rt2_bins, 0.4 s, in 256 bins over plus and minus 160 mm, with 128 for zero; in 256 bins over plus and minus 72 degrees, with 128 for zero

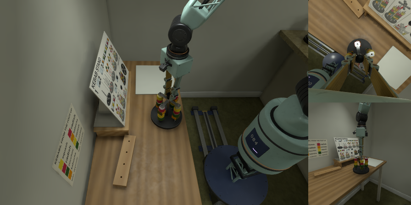R 546 -285 203, 0 0 -100, 29 -96 0, 32. Base. Camera 821 286 874, -20 -61 -77, -96 26 5

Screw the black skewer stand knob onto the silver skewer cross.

0 128 128 128 128 129 65 255 128 128 128
